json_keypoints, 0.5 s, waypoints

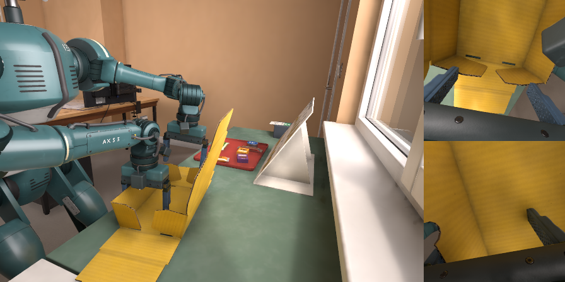R 411 -30 15, -2 0 -100, 100 6 -2, 99. L 451 127 92, -9 -1 -100, -99 -5 9, 108. Base. Camera 723 -514 380, -26 92 -30, 96 28 3
{"right": {"points": [412.5, -30.6, 135.4, 351.3, -33.8, 16.4, 469.7, -26.7, 14.5]}, "left": {"points": [462.4, 128.0, 211.8, 387.5, 123.5, 98.4, 514.8, 129.9, 86.3]}, "base": [0.0, 0.0, 0.000]}

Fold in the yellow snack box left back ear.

{"right": {"points": [417.7, -31.1, 119.0, 348.9, -35.3, 3.9, 468.3, -27.2, -5.2]}, "left": {"points": [443.8, 128.6, 194.9, 378.6, 128.2, 75.5, 506.6, 128.1, 74.2]}, "base": [0.1, 0.0, 0.000]}
